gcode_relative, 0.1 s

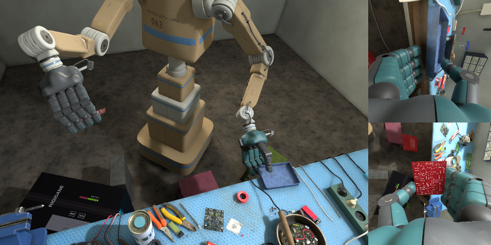R 690 36 336, 16 56 -82, 59 61 53, 68, tips 0 -48 180, 43 46 184, 14 46 184, -14 46 184, -43 46 184. L 344 663 10, 63 66 -41, 28 29 91, 51, tips 0 44 181, 43 -33 184, 14 -33 184, -14 -33 184, -43 -33 184. Camera 985 569 914, -58 -30 -76, -48 87 3

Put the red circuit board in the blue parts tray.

T1 G91 G1 X0.0 Y0.0 Z0.0 A0.0 B0.0 C0.0 S53.1
T2 G91 G1 X1.8 Y-1.1 Z0.6 A0.8 B-0.9 C-0.1 S44.7
T2 M100 (thumb) 0.0 7.0 0.3
